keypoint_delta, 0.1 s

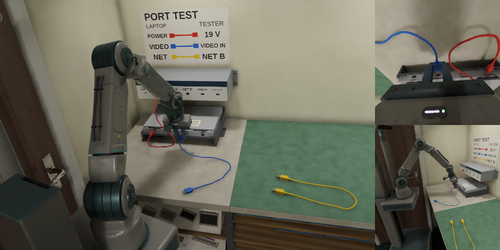R -94 705 1154, 7 96 28, -97 0 25, 20. Camera 781, -5 49 87, 100 9 0

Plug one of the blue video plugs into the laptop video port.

R501511506483500506520500496
